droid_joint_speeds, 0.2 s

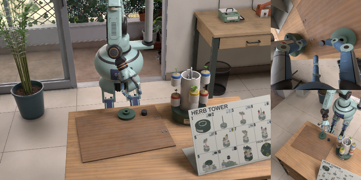R joints 9 23 129 97 26 46, 462 32 156, 43 36 -83, -70 -44 -56, 60, tips 0 -38 146, 33 19 147, -33 19 147. Torso joints 284. Base. Camera 2030 -200 1142, -85 12 -52, 16 99 -2

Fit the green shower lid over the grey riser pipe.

[0.22, 0.29, 0.11, 0.94, -0.09, -1.06, 0.57, 0.000, 0.000, 0.000, 0.000, 0.000, 0.000, 0.000, 0.000, 0.000, 0.000, 0.000, 0.000, 0.00]
